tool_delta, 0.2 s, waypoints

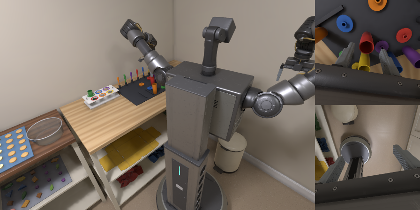R 687 482 811, 0 100 0, 78 0 -63, 110. L -92 638 1335, 0 100 0, -3 0 100, 57. Base. Camera 754, -4 59 81, 100 7 0

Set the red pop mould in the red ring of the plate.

R500500500 L499498531500501500500 B500500499
